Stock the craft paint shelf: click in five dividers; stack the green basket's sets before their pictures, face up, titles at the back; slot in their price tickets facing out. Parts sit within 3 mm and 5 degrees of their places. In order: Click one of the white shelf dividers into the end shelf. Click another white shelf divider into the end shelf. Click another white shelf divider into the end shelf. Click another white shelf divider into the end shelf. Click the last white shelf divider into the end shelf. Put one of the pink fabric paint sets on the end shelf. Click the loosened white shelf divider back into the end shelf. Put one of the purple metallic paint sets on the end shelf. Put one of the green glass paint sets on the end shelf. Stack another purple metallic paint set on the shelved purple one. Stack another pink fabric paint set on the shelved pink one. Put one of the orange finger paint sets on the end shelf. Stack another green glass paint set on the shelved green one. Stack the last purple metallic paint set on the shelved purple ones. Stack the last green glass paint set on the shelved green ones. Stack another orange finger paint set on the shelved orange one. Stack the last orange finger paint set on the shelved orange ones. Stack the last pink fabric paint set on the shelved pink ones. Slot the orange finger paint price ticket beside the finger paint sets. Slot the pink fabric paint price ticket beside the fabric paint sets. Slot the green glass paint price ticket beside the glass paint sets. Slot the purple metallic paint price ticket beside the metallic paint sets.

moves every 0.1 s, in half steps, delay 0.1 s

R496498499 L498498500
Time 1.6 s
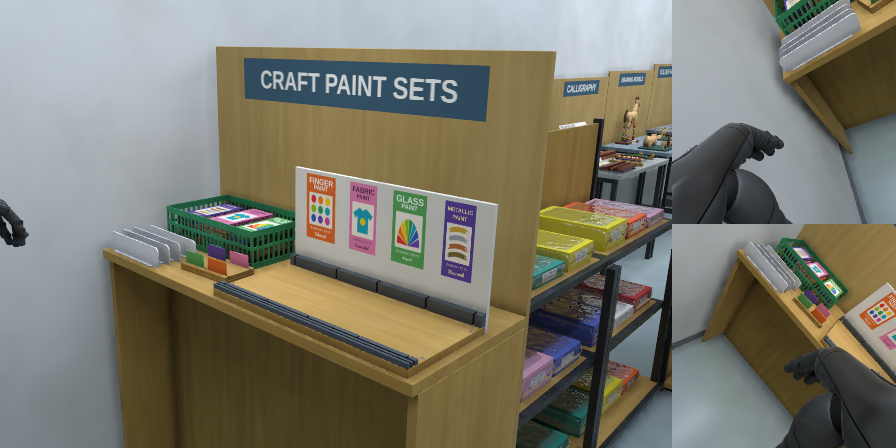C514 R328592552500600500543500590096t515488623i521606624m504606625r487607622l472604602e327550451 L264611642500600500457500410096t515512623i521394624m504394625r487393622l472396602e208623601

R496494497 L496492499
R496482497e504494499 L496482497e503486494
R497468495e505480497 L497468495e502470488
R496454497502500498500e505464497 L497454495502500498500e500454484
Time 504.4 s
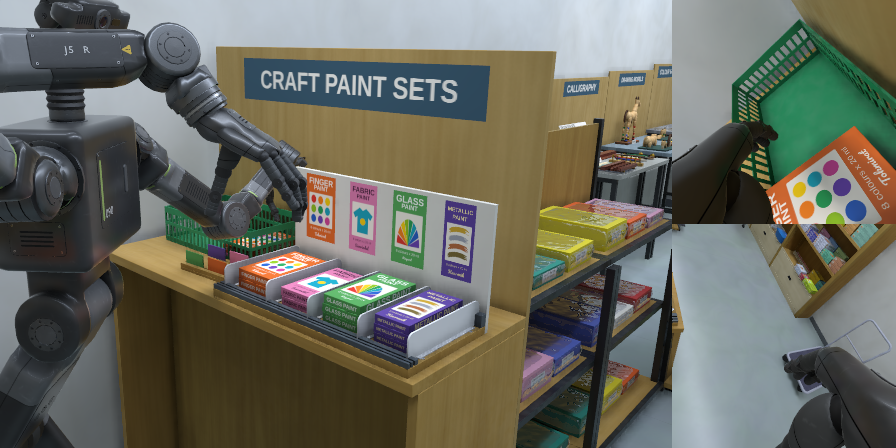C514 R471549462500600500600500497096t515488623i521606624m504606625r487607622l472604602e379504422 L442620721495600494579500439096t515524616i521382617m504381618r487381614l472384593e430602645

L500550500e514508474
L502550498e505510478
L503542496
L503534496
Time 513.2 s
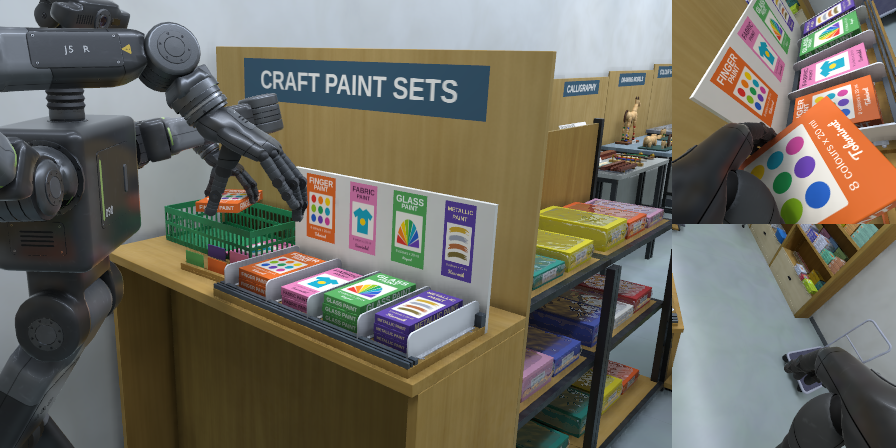C514 R471549462500600500600500497096t515488623i521606624m504606625r487607622l472604602e379504422 L428598682504600499404504527096t515518620i521387619m504388622r487389619l471392600e454533640

L588538419504538501500e512446427
L592544414506530501500
L594548414504528501500r501509503
L592552418504526501500
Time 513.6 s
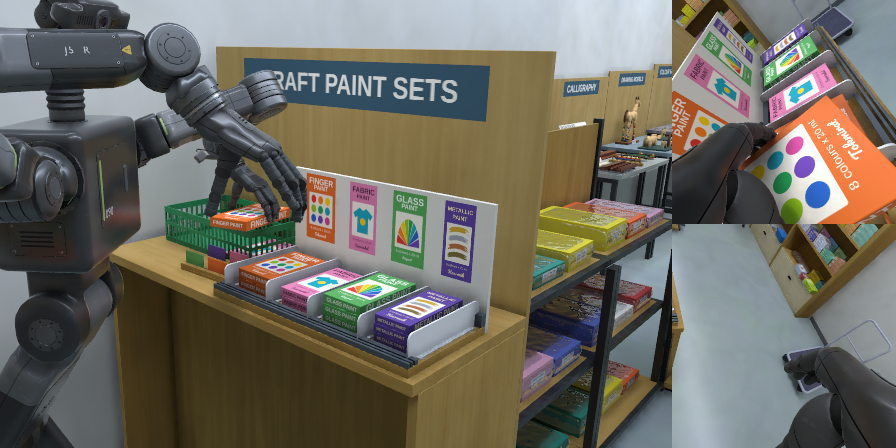C514 R471549462500600500600500497096t515488623i521606624m504606625r487607622l472604602e379505422 L445606667504600501415503553096t516518620i521387619m504388622r487389620l471392600e457523626

L585552423504524501500
L569548437504520501500
L548540456502514500500t497489503r501507502
L525528477500508500500
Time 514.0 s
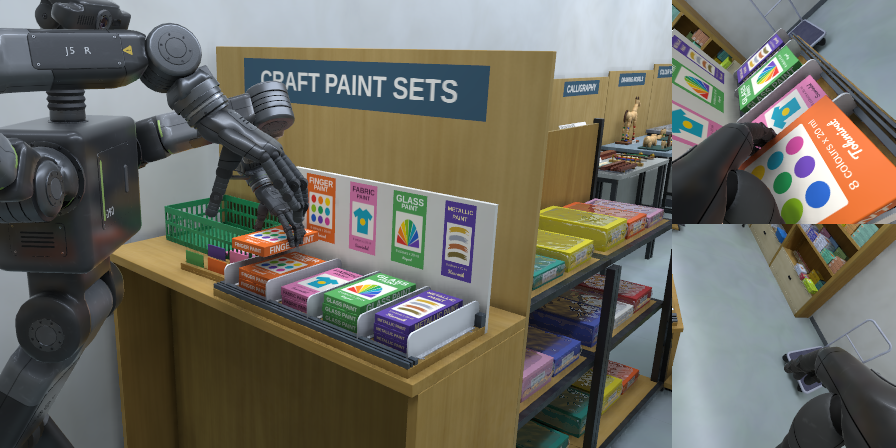C514 R472549462500600500600500497096t515488623i521606624m504606625r487607622l472604602e379505422 L462617652503600503425500566096t516518620i521387619m504389622r487389620l471392600e462528609

L511516491
L502506498
hold
hold
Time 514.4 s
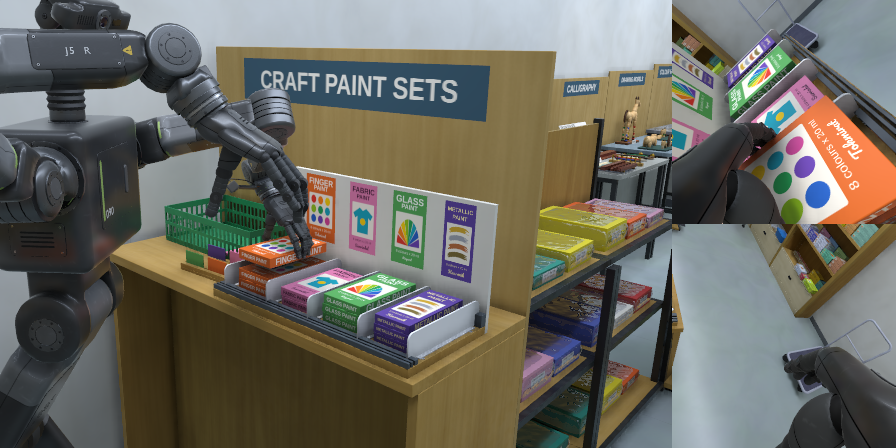C514 R472549462500600500600500497096t515488623i521606624m504606625r487607622l472604602e379505422 L466622649502600503427500569096t516518620i521387619m504389622r487389620l471392600e463531606

Lt496488503i500508503r501508502
L498496502
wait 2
L497496504
hold
